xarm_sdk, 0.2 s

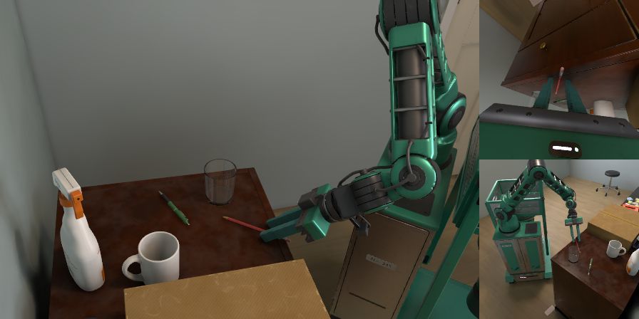R 508 469 17, 69 5 -72, -7 100 0, 32. Camera 276 1173 801, 33 -71 -62, -89 -46 6
arm.set_servo_cartesian([508.2, 468.9, 17.1, -180.0, 43.9, -175.8])
arm.set_gripper_position(212)

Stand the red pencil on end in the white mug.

arm.set_servo_cartesian([508.3, 469.2, 16.7, -179.9, 43.9, -175.7])
arm.set_gripper_position(0)
